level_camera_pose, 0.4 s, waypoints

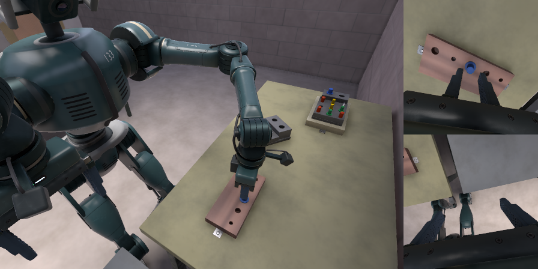R -228 306 174, 0 100 0, -54 0 -84, 110. L 101 509 359, 0 100 1, -35 1 -94, 31. Base. Camera 582, -3 64 77, 100 5 0
R443577293500600500446500416110 L525627340500600501465501406031 B500500500

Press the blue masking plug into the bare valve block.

L525631340500600501465501406031
